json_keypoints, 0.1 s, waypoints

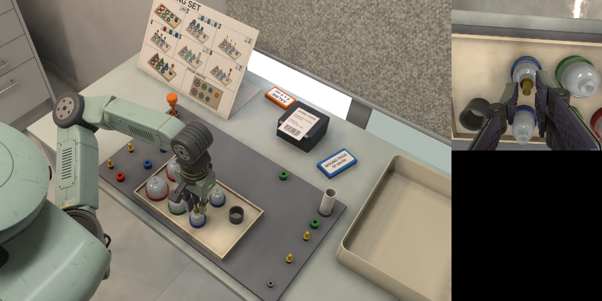R 508 -106 97, 0 0 -100, -1 100 0, 19. Base. Camera 59 -514 1044, 52 37 -77, 59 -81 0
{"arm": {"points": [507.3, -105.6, 217.5, 507.7, -125.1, 97.5, 507.4, -86.3, 97.4]}, "base": [0.0, 0.0, 0.000]}

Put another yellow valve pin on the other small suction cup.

{"arm": {"points": [512.7, -113.7, 237.4, 513.5, -133.2, 117.4, 513.3, -94.5, 117.4]}, "base": [0.1, -0.2, 0.000]}
